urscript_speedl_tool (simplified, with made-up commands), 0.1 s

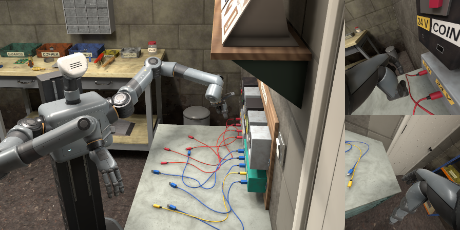R -244 801 1062, 0 100 0, 57 0 -82, 96, tips 17 -13 122, 29 106 123, 6 107 125, -18 107 121. L 268 893 1758, 33 94 -2, -2 -2 -100, 7, tips 18 -30 107, 25 -63 108, 6 -44 75, -13 -41 66. Base. Camera 1002, -1 45 89, 100 3 0

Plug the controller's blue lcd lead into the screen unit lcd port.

right: speedl(in_tool([0.000, 0.000, 0.000, 0.00, 0.00, 0.00]), a=5)
right: rq_move(0)
right: set_thumb([0.000, 0.000, 0.000])
right: set_index([0.000, 0.000, 0.000])
right: set_middle([0.000, 0.000, 0.000])
right: set_ring([0.000, 0.000, 0.000])
left: speedl(in_tool([-0.198, 0.168, -0.046, 0.13, 0.11, -1.07]), a=5)
left: rq_move(233)
left: set_thumb([0.000, 0.000, 0.000])
left: set_index([0.000, 0.000, 0.000])
left: set_middle([0.000, 0.000, 0.000])
left: set_ring([0.000, 0.000, 0.000])
set_base([0.000, 0.000, 0.00])
